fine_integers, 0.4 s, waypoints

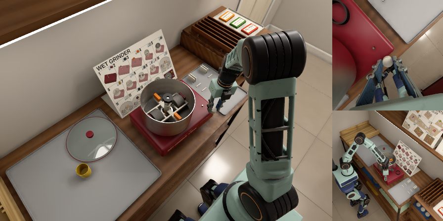R 362 -280 140, -1 0 -100, -49 -87 0, 31. Base. Camera 156 274 926, 37 -40 -84, -69 -72 4
36185,-27993,13957,30357,-8039,-116,3056,0,0,0

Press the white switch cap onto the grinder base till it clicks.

36180,-28030,13946,30372,-8043,-121,1988,0,704,0
